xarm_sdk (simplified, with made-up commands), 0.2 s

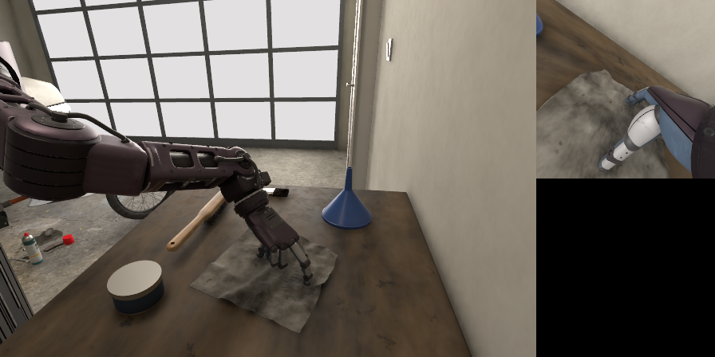R 462 -491 10, 1 -1 -100, 31 -95 2, 81, tips 13 -16 101, 20 90 104, 5 97 104, -8 34 56, -18 33 50. Camera 213 -872 381, 47 79 -40, 85 -53 -4
arm.set_servo_cartesian([462.3, -491.2, 9.6, 179.0, -0.3, 17.9])
arm.set_gripper_position(850)
arm.move_thumb(13.0, -15.9, 101.2)
arm.move_index(19.8, 89.8, 103.9)
arm.move_middle(5.2, 96.7, 103.9)
arm.move_ring(-8.3, 33.6, 55.6)
arm.move_little(-18.2, 32.6, 49.6)

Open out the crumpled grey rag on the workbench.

arm.set_servo_cartesian([462.9, -492.8, 27.5, 179.2, 0.0, 18.0])
arm.move_thumb(12.0, -6.9, 104.2)
arm.move_index(19.6, 88.2, 104.7)
arm.move_middle(5.2, 87.7, 105.9)
arm.move_ring(-8.3, 33.6, 55.7)
arm.move_little(-18.1, 32.6, 50.2)
